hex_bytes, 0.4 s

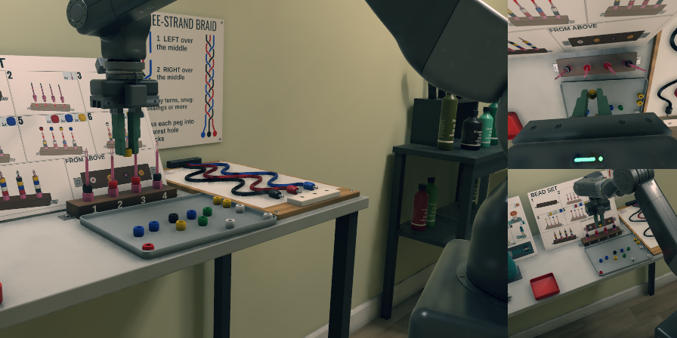R -224 151 882, 1 100 0, 70 -1 71, 16. Camera 272, 1 20 98, 100 -3 0

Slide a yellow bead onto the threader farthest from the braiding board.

99757470080D814801E42
